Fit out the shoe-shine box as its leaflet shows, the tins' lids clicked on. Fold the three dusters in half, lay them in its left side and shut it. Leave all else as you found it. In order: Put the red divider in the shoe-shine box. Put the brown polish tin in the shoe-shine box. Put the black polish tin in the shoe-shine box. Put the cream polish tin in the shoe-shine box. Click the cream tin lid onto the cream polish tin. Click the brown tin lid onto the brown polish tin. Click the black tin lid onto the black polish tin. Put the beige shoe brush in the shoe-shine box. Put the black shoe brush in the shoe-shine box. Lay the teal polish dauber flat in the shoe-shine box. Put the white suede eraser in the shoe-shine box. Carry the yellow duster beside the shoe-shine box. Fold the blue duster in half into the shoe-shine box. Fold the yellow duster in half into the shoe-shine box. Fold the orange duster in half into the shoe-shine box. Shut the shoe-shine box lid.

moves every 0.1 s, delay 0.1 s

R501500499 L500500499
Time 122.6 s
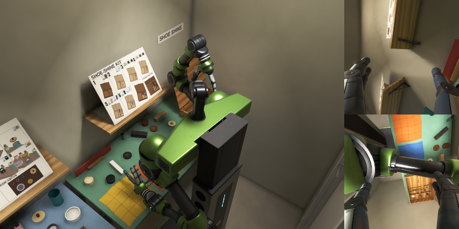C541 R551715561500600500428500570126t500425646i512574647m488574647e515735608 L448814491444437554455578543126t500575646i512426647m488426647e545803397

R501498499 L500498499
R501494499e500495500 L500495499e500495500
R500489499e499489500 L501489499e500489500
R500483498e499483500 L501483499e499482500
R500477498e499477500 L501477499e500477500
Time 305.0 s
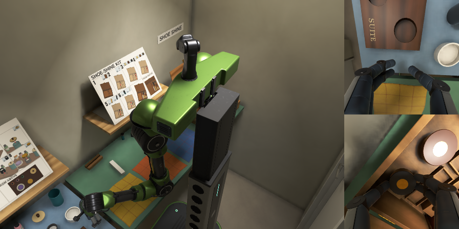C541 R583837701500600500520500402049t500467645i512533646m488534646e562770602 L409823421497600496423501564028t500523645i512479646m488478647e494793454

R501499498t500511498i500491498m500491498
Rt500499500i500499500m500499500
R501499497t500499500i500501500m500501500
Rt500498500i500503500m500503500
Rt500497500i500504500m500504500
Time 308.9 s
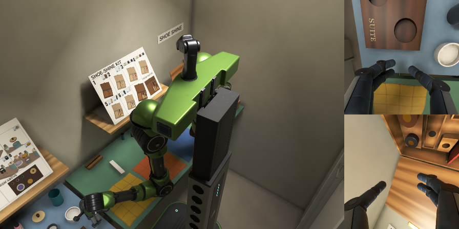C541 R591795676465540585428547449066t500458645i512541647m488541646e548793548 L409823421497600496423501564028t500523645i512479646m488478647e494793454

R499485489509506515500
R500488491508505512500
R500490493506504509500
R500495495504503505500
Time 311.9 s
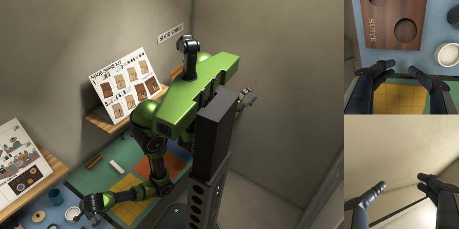C541 R641776605587457522457410492066t500458645i512541647m488541646e529791524 L409823421497600496423501564028t500523645i512479646m488478647e494793454

R482575425527533543500
R472568437522530538500
R467558449517526532500
R467547461512522526500
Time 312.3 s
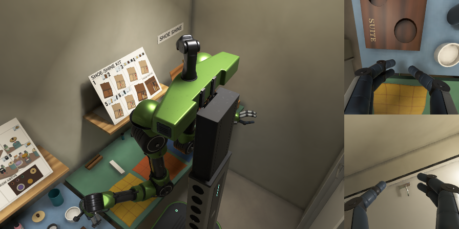C541 R634804576597508477500405468066t500458645i512541647m488541646e524789519 L409823421497600496423501564028t500523645i512479646m488478647e494793454

R472534472508517520500
R481522483505511514500
R490511491
R497504497501503503500
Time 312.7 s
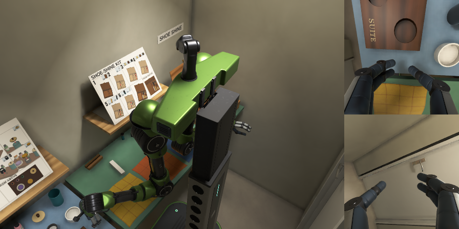C541 R626813569589527464512409461066t500458645i512541647m488541646e522788517 L409823421497600496423501564028t500523645i512479646m488478647e494793454

hold
hold
hold
hold
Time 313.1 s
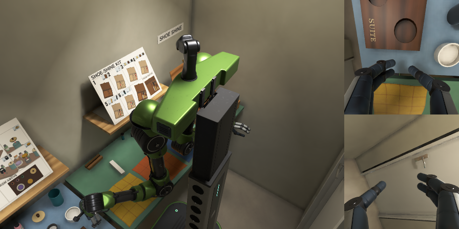C541 R626814568588529463513409460066t500458645i512541647m488541646e522788517 L409823421497600496423501564028t500523645i512479646m488478647e494793454

hold
hold
R501500500
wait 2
B500499499
B499493494
B497484486
B495473478
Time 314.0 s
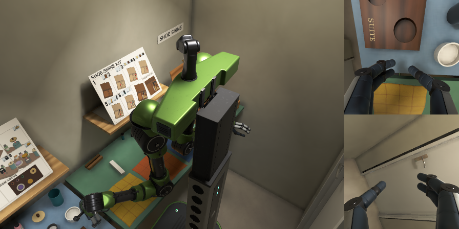C541 R627814568588529462512409460066t500458645i512541647m488541646e525788520 L409823423498600496423501564028t500523645i512479646m488478647e496793457

B493464470
B491455463
B489448456
B488441450
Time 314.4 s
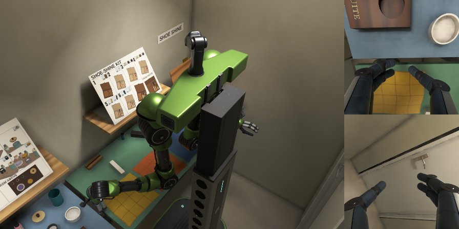C541 R646814571584529454508409459066t500458645i512541647m488541646e541788533 L415823446497600496430501571028t500523645i512479646m488478647e506793474

B487436445
B486432442
B484430441
B484429440
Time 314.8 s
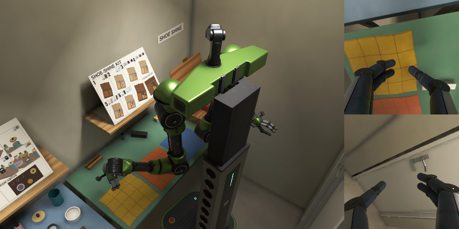C541 R678814571576529441502409458066t500458645i512541647m488541646e569788550 L430823484497600497442501581028t500523645i512479646m488478647e524793497

B484429440
B485431441
B486435444
B487440448
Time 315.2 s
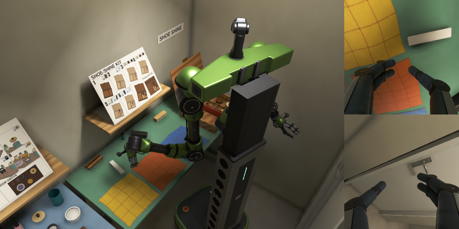C541 R712814565564529429495409459066t500458645i512541647m488541646e601788563 L453823521496600497456501590028t500523645i512479646m488478647e548793518

B488445453
B490452459
B492460466
B494469474
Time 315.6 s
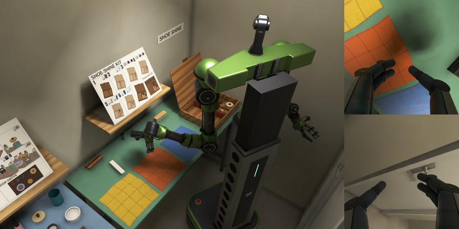C541 R737814556555529421490409460066t500458645i512541647m488541646e624788568 L475823546495600498468501595028t500523645i512479646m488478647e566793530

B496479482
B499489491
hold
hold
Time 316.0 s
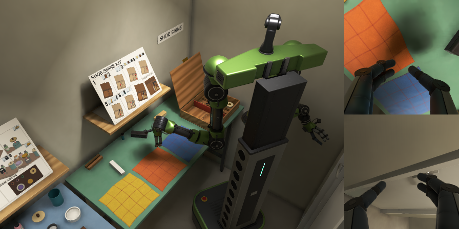C541 R746814552551529419488409460066t500458645i512541647m488541646e631788569 L483823554495600498473501596028t500523645i512479646m488478647e572793534

hold
hold
hold
hold
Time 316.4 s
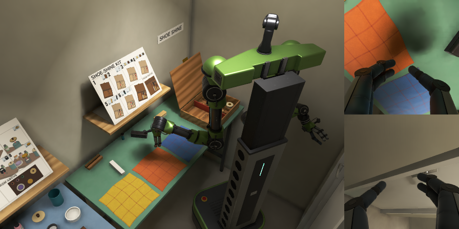C541 R745814552551529419488409460066t500458645i512541647m488541646e631788569 L482823554496600498473501596028t500523645i512479646m488478647e572793534

hold
hold
L500500501t500501500i500498500m500499500
L504500509501500501500t500502500m500498500
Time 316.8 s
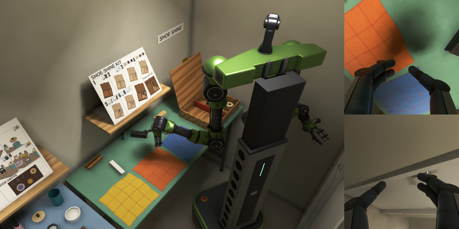C541 R745814552551529419488409460066t500458645i512541647m488541646e631788569 L482823554496600498473501596028t500523645i512479646m488478647e572793534

L508500519502499502500t500504500i500495500m500496500
L513501532504499503500t500504500m500496500
L515502542505498503500t500504500i500496500m500496500
L517504548506498504500t500504500i500496500m500496500
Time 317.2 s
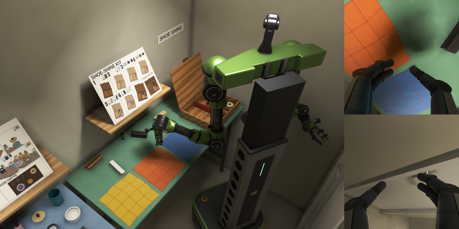C541 R745814552551529419488409460066t500458645i512541647m488541646e631788569 L485823562493600500472498596036t500527645i512474646m488474647e576792531

L516504551506498504500t500504500i500496500m500496500
L515505552507499504500t500505500i500495500m500495500
L513505552507499505500
L512506552507498505500t500505500i500495500m500495500
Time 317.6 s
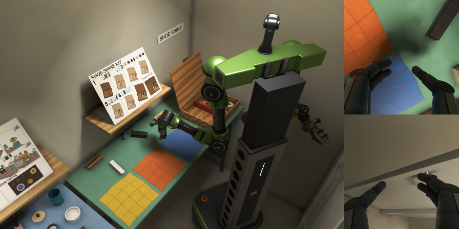C541 R745814552551529419488409460066t500458645i512541647m488541646e631788569 L490825579489599507470490595046t500532645i512470646m488469647e579791526

L512507552507498505500m500496500
L512507552507498505500t500505500i500495500m500495500
L511508552507498505500m500496500
L510509553507498505500t500505500i500495500m500495500
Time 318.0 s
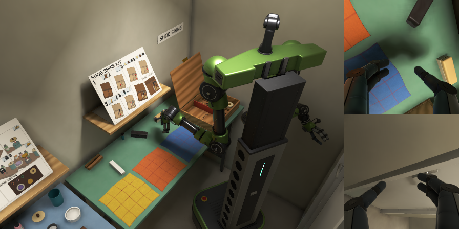C541 R745814552551529419488409460066t500458645i512541647m488541646e631788569 L493827597483598513469482593055t500537645i512465646m488465647e576792522

L508510553507498504500m500496500
L505510553507498505500t500505500i500494500m500494500
L501510552506497504500m500496500
L494510552505497503500t500505500i500494500m500495500
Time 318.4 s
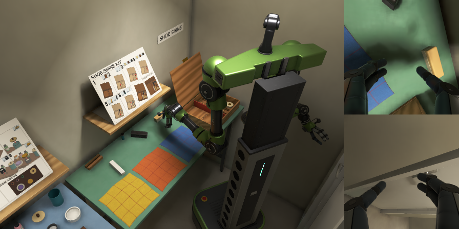C541 R745814552551529419488409460066t500458645i512541647m488541646e631788569 L495830615477595519468474591066t500542645i512460646m488459647e569793524

L486510550503497501500
L481509546501498499500t500504500i500496500m500496500
L479507540500498498500t500503500m500497500
L481505531
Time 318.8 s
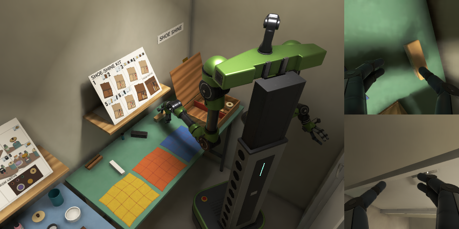C541 R745814553551529419488409460066t500458645i512541647m488541646e631788569 L490834632475595521465471589075t500546645i512455646m488455647e559794536

L484503522499499499500
L490501511
hold
hold
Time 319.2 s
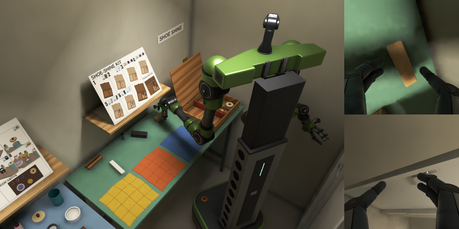C541 R745814553551529419488409460066t500458645i512541647m488541646e631788569 L485835640477595520463472589077t500548645i512454646m488454647e555793542

hold
hold
hold
L499501500498499498500
L497503500496498495500
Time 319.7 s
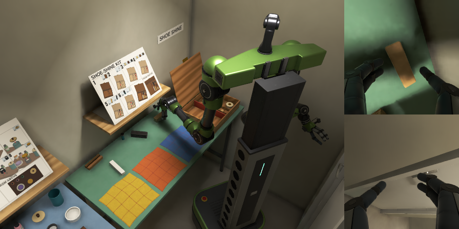C541 R745814553551529419488409460066t500458645i512541647m488541646e631788569 L485835640477595520463472589077t500548645i512454646m488454647e554793543

L495505500493497492500
L493506500491496489500t500499500i500501500
L494508500489496488500t500495500i500504500m500503500
L495508500488497488500t500496500i500503500
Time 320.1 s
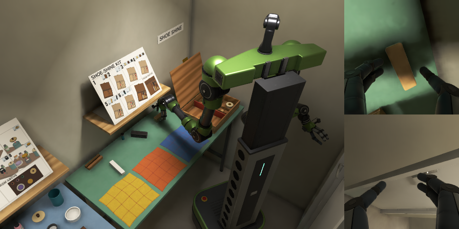C541 R745814553551529419488409460066t500458645i512541647m488541646e631788569 L484838640485598511458484589077t500547645i512454646m488454647e549792549

L497506499490499491500t500495500i500504500m500504500
L498504499492500494500t500489499i500509500m500509499
Lt500501500i500500501m500501500
L500500499498500498500i500498500
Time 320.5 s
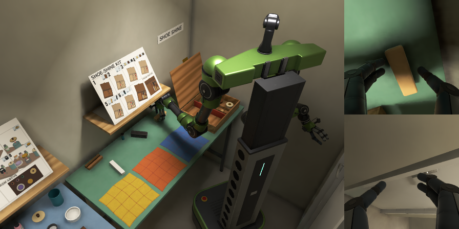C541 R745814553551529419488409460066t500458645i512541647m488541646e631788569 L483840639496600500456498590061t500539645i512461646m488460646e545790555

Li500496500
Lt500502500
hold
hold
Lt500495500i500505500m500505500
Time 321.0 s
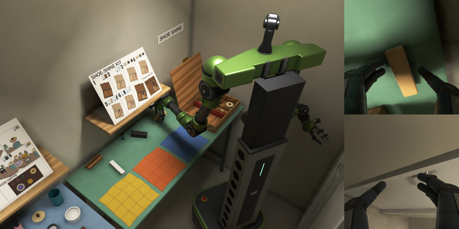C541 R745814553551529419488409460066t500458645i512541647m488541646e631788569 L483840639497600499456500590069t500544645i512457646m488458647e544790555

hold
Lt500495500i500505500m500505500
Lt500495500i500505500m500505500
Lt500495500i500505500m500505500
Lt500495500i500505500m500505500
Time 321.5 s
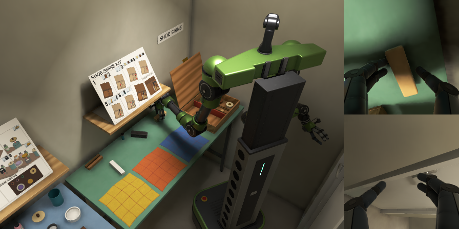C541 R745814553551529419488409460066t500458645i512541647m488541646e631788569 L483840639497600499456500590057t500537645i512463647m488464647e544790555

Lt500495500i500505500m500505500
Lt500495500i500505500m500505500
Lt500495500i500505500m500505500
Lt500495500i500505500m500506500
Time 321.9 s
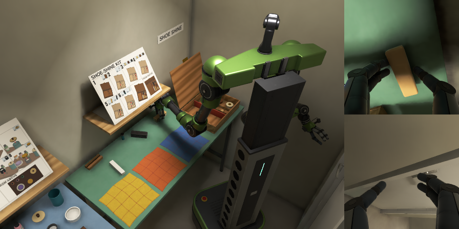C541 R745814553551529419488409460066t500458645i512541647m488541646e631788569 L483840639497600499456500590046t500531645i512469647m488469647e544790555

Lt500495500i500501500m500506500
Lt500501500m500506500
Lt500502500i500499500m500506500
Lm500506500
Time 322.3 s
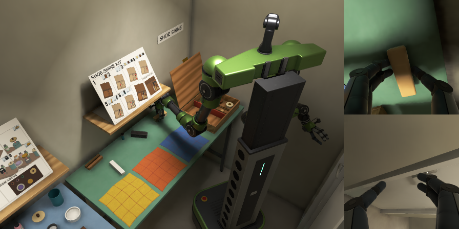C541 R745814553551529419488409460066t500458645i512541647m488541646e631788569 L483840639497600499456500590039t500529646i512470647m488476647e544790555

Lm500506500
Lt500499500i500501500m500501500
Lt500493498i500505499m500504498
Lt500488497i500509498m500508497
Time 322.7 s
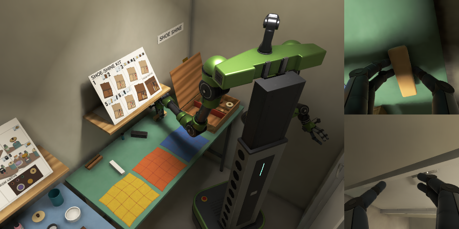C541 R745814553551529419488409460066t500458645i512541647m488541646e631788569 L483840639497600499456500590038t500530645i512470647m488480647e544790555

Lt500487496i500510497m500510496
Lt500488497i500509498m500511496
Lt500488497i500509498m500513496
hold
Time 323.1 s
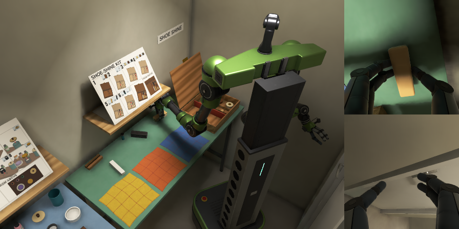C541 R745814553551529419488409460066t500458645i512541647m488541646e631788569 L483840639497600499456500590033t500527645i512473646m488480646e544790555

Lt500487497
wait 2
L501496499503500503500t500486496i500509498m500513495
L502493498506500506500
L505491494510501509500
L509489489513503512500
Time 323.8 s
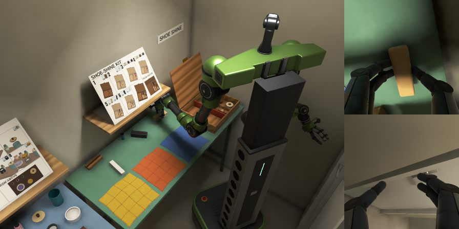C541 R745814553551529419488409460066t500458645i512541647m488541646e631788569 L483839639493600503456494589033t500527645i512474646m488481646e547791552

L517486480513505512500
L524484471511506511500
L531482463508506507500
L535482459505507504500
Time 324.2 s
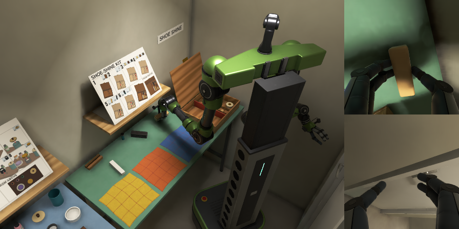C541 R745814553551529419488409460066t500458645i512541647m488541646e631788569 L488834633481597517463477590033t500527645i512474646m488481646e559794536

L538480460501509502500
L541478464498511500500
L544475470495512499500
L547474476493514497500
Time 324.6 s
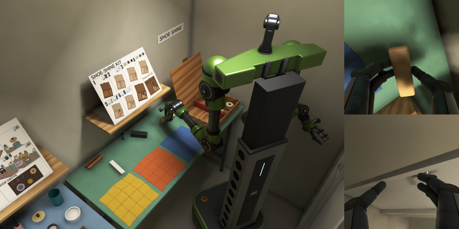C541 R745814552551529419488409460066t500458645i512541647m488541646e631788569 L501828620480596521473474593033t500527645i512474646m488481646e569792523

L550475483491516496500
L551477489491518496500
L551482495491519497500
L550486501492520498500
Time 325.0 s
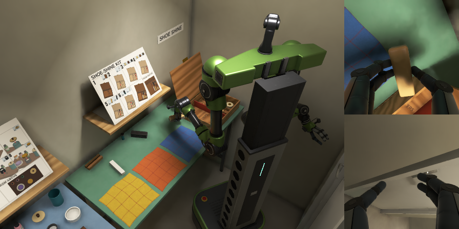C541 R745814552551529419488409460066t500458645i512541647m488541646e631788569 L518819614486598515490484598033t500527645i512474646m488481646e570792517

L549490508493520498500
L549491514493521498500
L550493519494521498500
L551494522494521498500
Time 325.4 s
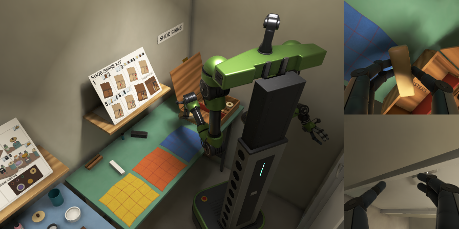C541 R745814552551529419488409460066t500458645i512541647m488541646e631788569 L535816617491599510513492599033t500527645i512474646m488481646e565792520

L551496525494521498500
L551496527494521498500
L551497528494521498500
L551499528496521498500
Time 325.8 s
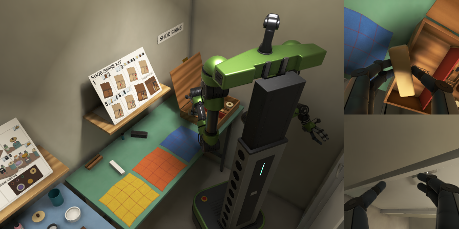C541 R745814553551529419488409460066t500458645i512541647m488541646e631788569 L552814626494600505537498593033t500527645i512474646m488481646e561793530

L550501528497521498500
L549502528498521498500
L548502529499522498500
L548503530499521498500
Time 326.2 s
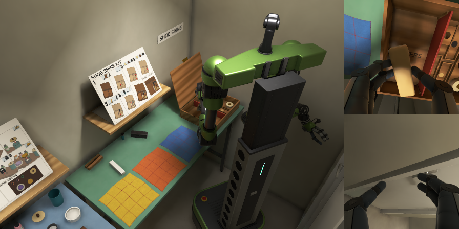C541 R745814553551529419488409460066t500458645i512541647m488541646e631788569 L569815635496600502558501581033t500527645i512474646m488481646e561793542

L548505532499520498500
L548507533499518498500
L547509535500514499500
L544511536500510499500
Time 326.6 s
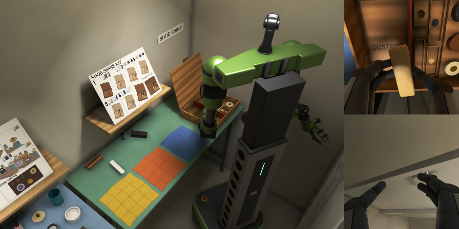C541 R745814553551529419488409460066t500458645i512541647m488541646e631788569 L585817647498600501575501566033t500527645i512474646m488481646e563791556

L539515534
L533519531
L524520524
L516518517501500499500
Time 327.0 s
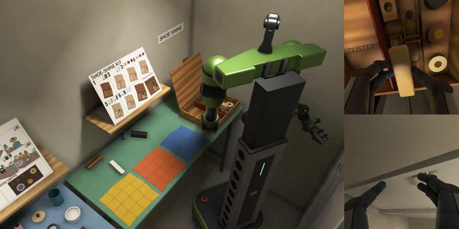C541 R745814553551529419488409460066t500458645i512541647m488541646e631788569 L598823659498600501580501560033t500527645i512474646m488481646e568788567

L508511509
hold
hold
hold
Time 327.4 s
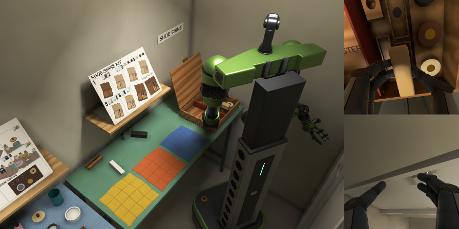C541 R745814553551529419488409460066t500458645i512541647m488541646e631788569 L601826662498600501580501560033t500527645i512474646m488481646e568787568

hold
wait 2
L499499498
hold
hold
